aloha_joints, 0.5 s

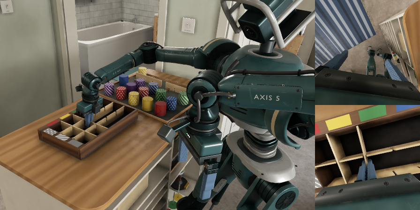R joints 84 49 -98 75 -100 74 77, 557 -358 38, 10 -12 -99, -74 -67 1, 3. L joints -28 128 39 119 121 -78 48, 370 259 252, 0 0 -100, 0 -100 0, 110. Torso joints 428. Base. Camera 609 661 659, -30 -84 -46, -95 31 6
[-0.488, 2.233, 0.673, 2.085, 2.115, -1.360, 0.831, 1.00, 1.458, 0.847, -1.715, 1.312, -1.739, 1.299, 1.348, 0.03, 0.428, 0.000, 0.000, 0.000]

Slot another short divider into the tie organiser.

[-0.488, 2.234, 0.673, 2.085, 2.115, -1.360, 0.831, 1.00, 1.456, 0.847, -1.715, 1.311, -1.740, 1.297, 1.348, 0.14, 0.428, 0.000, 0.000, 0.000]
